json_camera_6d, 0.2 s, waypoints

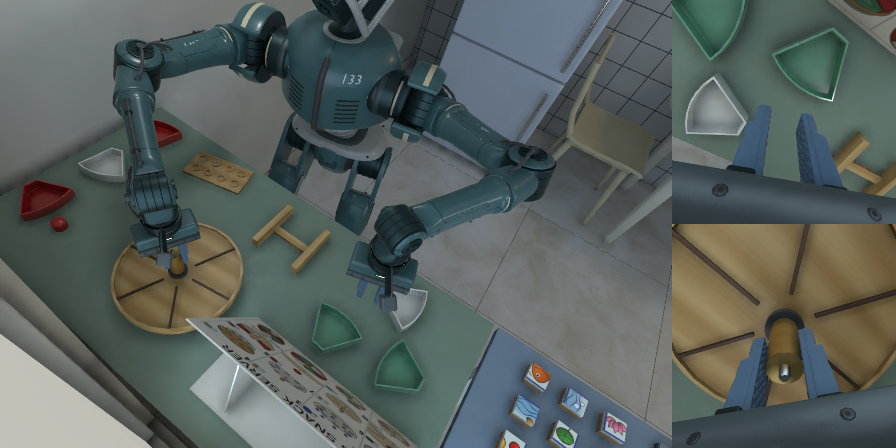R -332 73 845, -14 60 79, -86 31 -39, 26. L 65 132 782, -15 59 79, -95 -31 5, 24. Base. Camera 870, 14 -59 -79
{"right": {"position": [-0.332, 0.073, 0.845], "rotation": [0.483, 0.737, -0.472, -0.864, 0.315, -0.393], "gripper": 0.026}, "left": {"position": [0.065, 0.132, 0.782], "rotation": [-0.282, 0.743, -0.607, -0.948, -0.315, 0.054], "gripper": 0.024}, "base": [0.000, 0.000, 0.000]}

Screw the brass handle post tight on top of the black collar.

{"right": {"position": [-0.333, 0.070, 0.847], "rotation": [0.029, 0.803, -0.596, -0.990, -0.060, -0.129], "gripper": 0.000}, "left": {"position": [0.065, 0.131, 0.782], "rotation": [-0.281, 0.742, -0.608, -0.948, -0.315, 0.055], "gripper": 0.024}, "base": [0.000, 0.000, 0.000]}
